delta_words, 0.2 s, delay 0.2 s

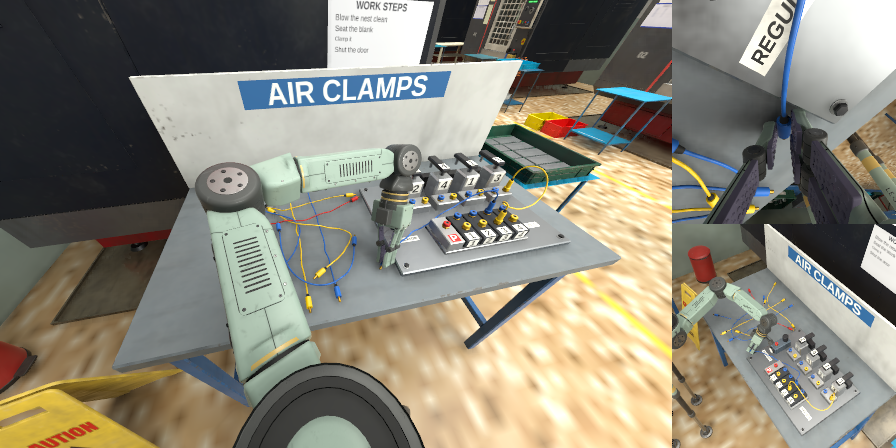R 128 468 362, -8 89 -44, 73 -25 -64, 13. Base. Head -4 44. Camera 493, 0 69 72, 100 0 0

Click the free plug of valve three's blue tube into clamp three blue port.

R right 1 up 27 away 1 tipaway 0 close 13 B500500500
